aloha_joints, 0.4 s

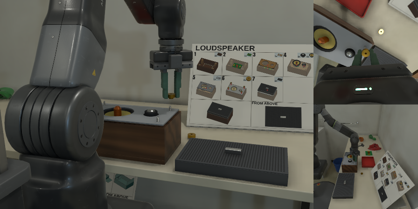R joints -1 31 90 0 59 -34, 522 -53 156, 0 0 -100, 58 -81 0, 23. Torso joints 411. Base. Camera -392 -328 381, 91 32 -26, 32 -95 -1
[-0.024, 0.534, 1.573, 0.005, 1.035, -0.600, 0.21, 0.411, 0.000, 0.000, 0.000]

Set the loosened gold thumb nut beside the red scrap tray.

[-0.018, 0.710, 1.392, 0.003, 1.036, -0.312, 0.00, 0.411, 0.000, 0.000, 0.000]
